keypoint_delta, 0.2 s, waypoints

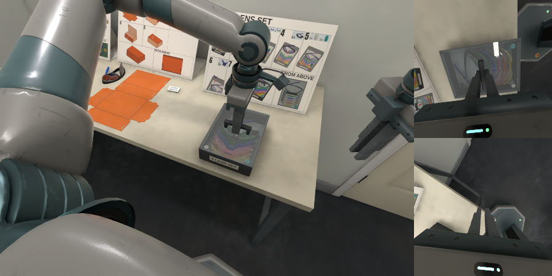R 366 386 274, 0 100 0, 7 0 -100, 12. L 92 450 413, 0 100 0, -40 0 -92, 14. Base. Camera 524, 0 77 64, 100 0 0

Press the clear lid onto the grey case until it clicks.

R500500500 L499503500506499512495499487 B500500500
